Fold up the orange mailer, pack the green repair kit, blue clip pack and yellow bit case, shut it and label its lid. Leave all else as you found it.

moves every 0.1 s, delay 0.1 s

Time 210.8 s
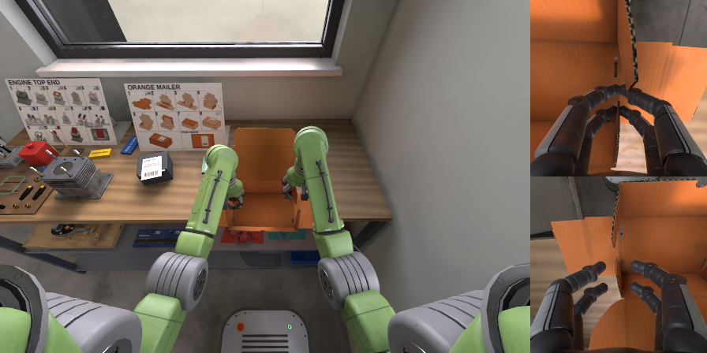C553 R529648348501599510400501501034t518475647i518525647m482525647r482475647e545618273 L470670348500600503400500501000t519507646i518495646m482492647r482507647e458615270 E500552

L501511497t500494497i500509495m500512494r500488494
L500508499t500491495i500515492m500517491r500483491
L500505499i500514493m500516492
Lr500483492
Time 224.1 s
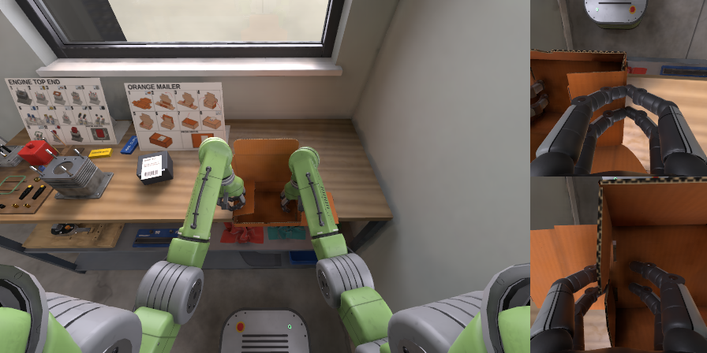C552 R529671348500600500400500497029t518477647i518523647m482522647r482476647e545624274 L475655340509600502400509497000t519515647i518504640m482505641r482516647e457612266 E500552

hold
hold
R501500500
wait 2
R504498500t500501500i500499500m500499500r500501500e501494498
R508495501t500505500i500495500m500495500r500505500e502493498
R510494502e503496499 Lr500490497
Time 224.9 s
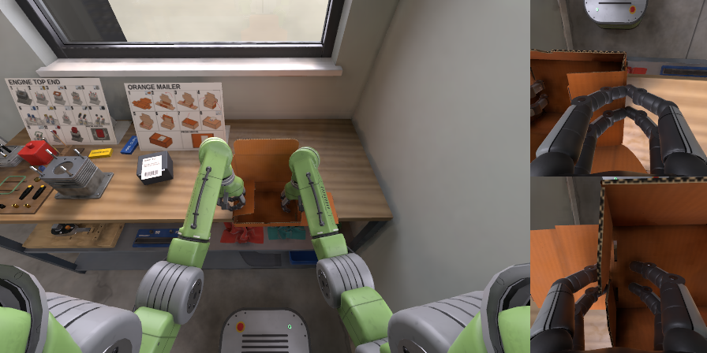C552 R530672348500600500400500497029t518478647i518523647m482522647r482477647e546623274 L475656340509600502400509497000t519515647i518504640m482505641r482516647e457612266 E500552

R509495502t500505500i500495500m500495500r500505500e502499500
Rt500505500i500495500m500495500r500505500e501499500
Rt500505500i500495500m500495500r500505500
Rt500505500i500495500m500495500r500505500
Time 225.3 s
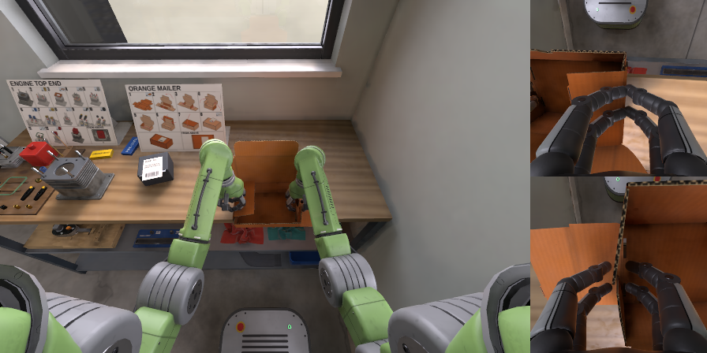C552 R533671349500600500400500497017t518484647i518517647m482517647r482483647e546623275 L475657341509600502400509497000t519515647i518504640m482505641r482516647e457613266 E500552

Rt500505500i500495500m500495500r500505500
Rt500505500i500495500m500495500r500505500
Rt500505500i500495500m500495500r500505500
Rt500505500i500495500m500495500r500505500
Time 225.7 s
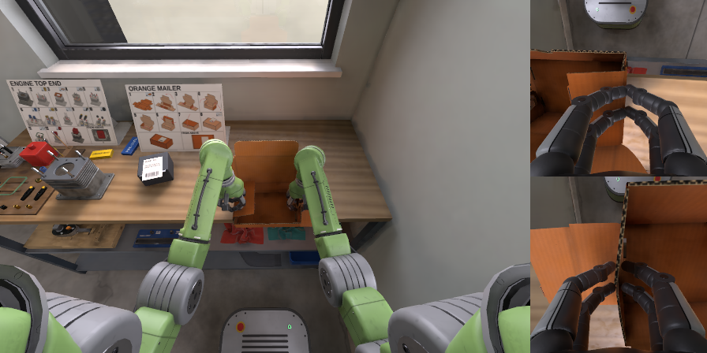C552 R533671349500600500400500497003t518491647i518510647m482510647r482489647e546623275 L475657341509600502400509497000t519515647i518504640m482505641r482516647e457613266 E500552

Rt500501500i500495500m500495500r500505500
Rt500503499i500496499m500497499r500503499
Rt500507497i500491496m500492496r500508496
R498503501t500511495i500486493m500487493r500514493
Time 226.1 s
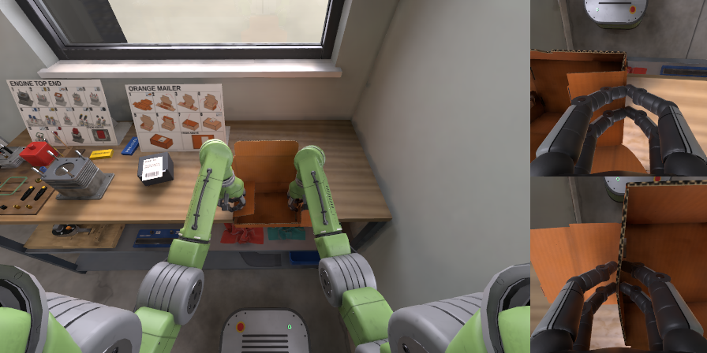C552 R533671349500600500400500497000t518492647i518508648m482508647r482491648e546623275 L475657341509600502400509497000t519515647i518504640m482505641r482516647e457613266 E500552

R494506502t500511494i500485492m500485492r500515492
R491507502m500486493r500514493
R490509501500500500500m500487494 Lt500493497i500498502r500489496
R490512501 Lt500492497i500499502m500501501r500488496
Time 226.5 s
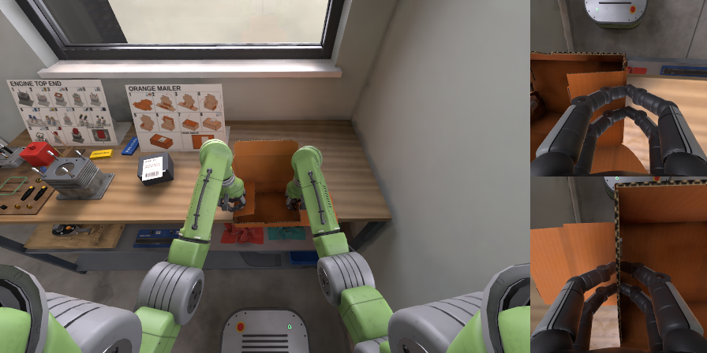C552 R530672350500600500400500497000t518494646i518507646m482506645r482493646e545623276 L475657341509600502400509497000t519514647i518504640m482505641r482516647e457613266 E500552

R492515501 Li500501501m500502500r500487495
R494518500 Lt500491496i500502500m500503499r500486494
R496520499 Lt500493497i500500502m500501501r500488496
R498517499 Lt500494498i500498503m500499502r500490497
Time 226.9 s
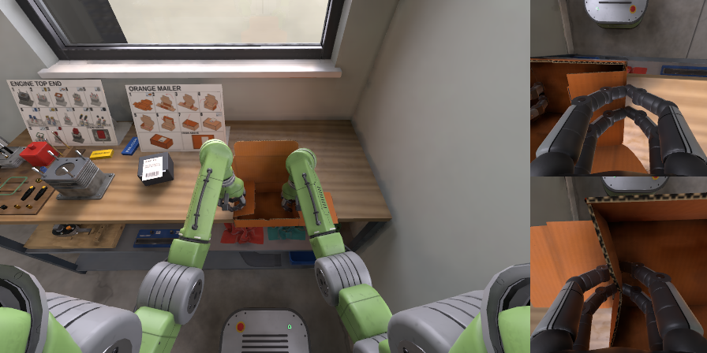C552 R527675350500600501400500497000t518493646i518507646m482506645r482492645e545624276 L475657341509600502400509497000t519514647i518504640m482506641r482515647e457613266 E500552

hold
Lt500493497i500499502m500499501r500489496
Lt500491497i500500501m500501500r500487495
hold
L498505500t500499498i500490504m500490503r500495497
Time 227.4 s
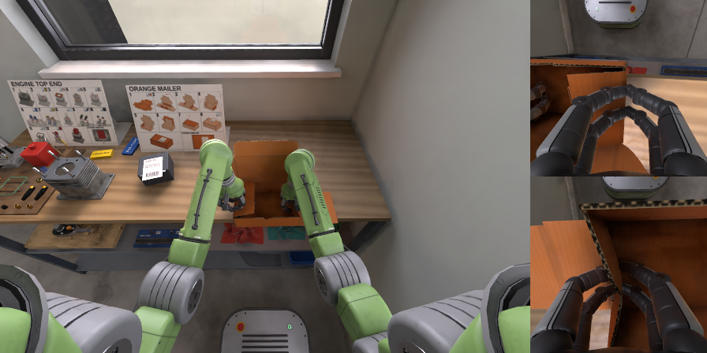C552 R527675351500600501400500497000t518493646i518507646m482506645r482492645e544625277 L475657341509600503400509497000t519514647i518504641m482506642r482516647e457613267 E500552

L497504500498500499500t500513500i500472507m500471506r500511500
L496503500498500492500t500523500i500460506m500459505r500522500
L497503500499500485500t500521500i500458505m500458504r500522500
L495505498500500483500i500461503m500461502
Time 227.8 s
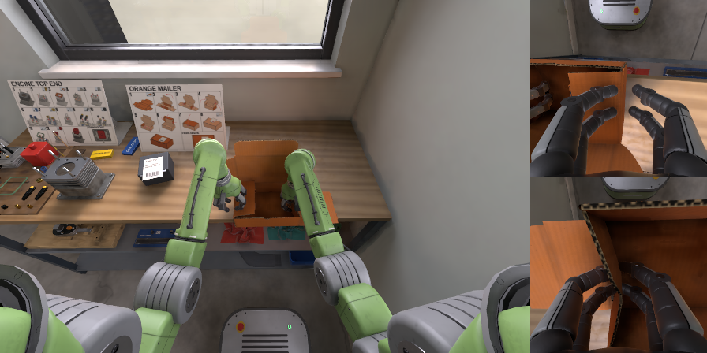C552 R527675351500600501400500497000t518493646i518507646m482506645r482492645e544625277 L474656341520598502402520497045t519534647i518473646m482474646r482532647e455613266 E500552

L492503498500500485500i500477499m500474499
L495502499500500490500i500486498m500495500
L500503501500500494500i500494499m500506501
L503504502i500506501m500509501
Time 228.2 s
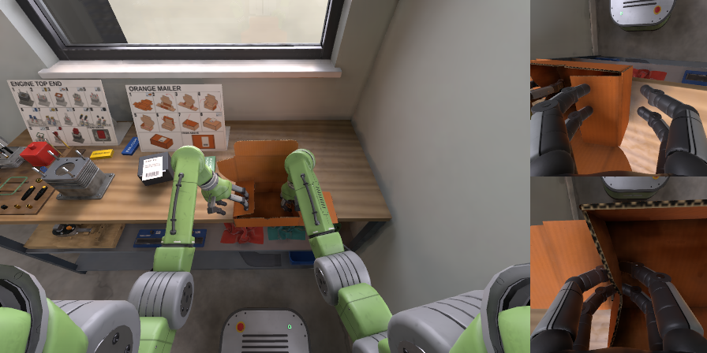C552 R527675351500600501400500497000t518493646i518507646m482506645r482492645e544624277 L473657339535594503407535497072t519538646i518450645m482455646r482538647e453614263 E500552

L504504502i500511501m500507500
L505505502i500510501m500506500
L505505502m500505500
L505504502i500503500
